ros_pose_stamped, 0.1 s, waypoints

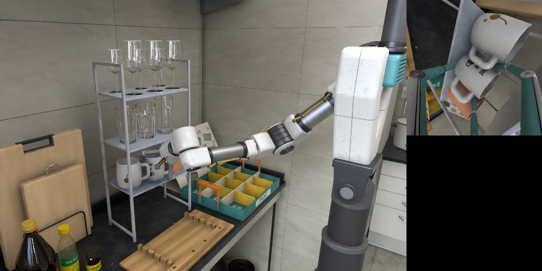R 700 87 264, 77 -23 -60, 58 -17 80, 109, tips 0 -61 200, 52 31 200, -53 30 200. Base. Camera -143 823 746, 60 -74 -31, -77 -63 1
pose: {position: {x: 0.6999, y: 0.0869, z: 0.2643}, orientation: {x: 0.717, y: 0.535, z: 0.267, w: 0.359}}
gripper: {position: 0.1088}
thumb: {thumb_x: 0.0000, thumb_y: -0.0609, thumb_z: 0.1997}
index: {index_x: 0.0522, index_y: 0.0308, index_z: 0.1996}
middle: {middle_x: -0.0529, middle_y: 0.0302, middle_z: 0.1999}
base: {forward: 0.0000, left: 0.0000, turn_left: 0.000}

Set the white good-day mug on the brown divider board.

pose: {position: {x: 0.7077, y: 0.0862, z: 0.2626}, orientation: {x: 0.719, y: 0.536, z: 0.262, w: 0.356}}
gripper: {position: 0.1111}
thumb: {thumb_x: 0.0000, thumb_y: -0.0604, thumb_z: 0.1997}
index: {index_x: 0.0549, index_y: 0.0300, index_z: 0.1997}
middle: {middle_x: -0.0540, middle_y: 0.0310, middle_z: 0.1989}
base: {forward: 0.0000, left: 0.0001, turn_left: 0.000}
